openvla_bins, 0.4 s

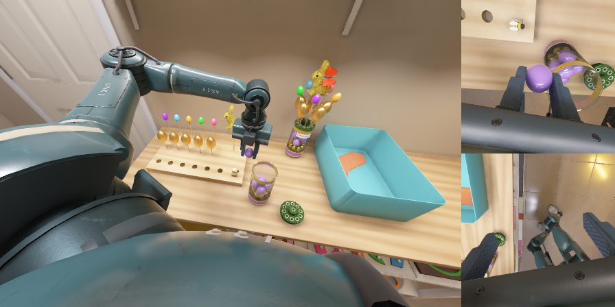R 530 84 80, 0 70 71, 15 70 -69, 110. L 63 0 530, -1 69 72, 95 24 -22, 30. Base. Head 37 46. Camera 599, 0 -70 -72

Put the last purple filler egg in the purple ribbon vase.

128 128 128 128 128 128 255 165 143 106 129 147 146 62 128 128 128 128 128
